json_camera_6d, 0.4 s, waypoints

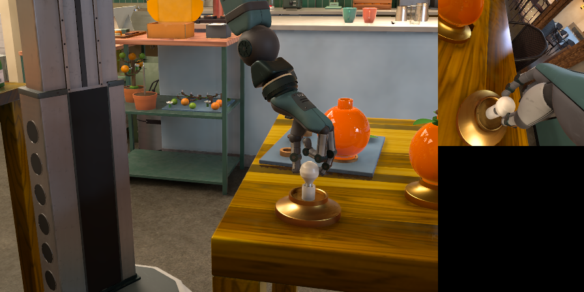R 164 38 935, 1 95 30, 70 21 -68, 14, tips 4 26 125, 26 65 125, 6 45 69. Camera 409, -1 -95 -30
{"arm": {"position": [0.164, 0.038, 0.935], "rotation": [0.715, -0.214, 0.666, 0.700, 0.205, -0.684], "gripper": 0.014, "thumb": [0.004, 0.026, 0.125], "index": [0.026, 0.065, 0.125], "middle": [0.006, 0.045, 0.069]}}

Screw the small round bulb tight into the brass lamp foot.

{"arm": {"position": [0.163, 0.038, 0.936], "rotation": [0.714, -0.214, 0.666, 0.700, 0.206, -0.684], "gripper": 0.003, "thumb": [0.019, 0.037, 0.122], "index": [0.017, 0.056, 0.122], "middle": [0.006, 0.045, 0.069]}}
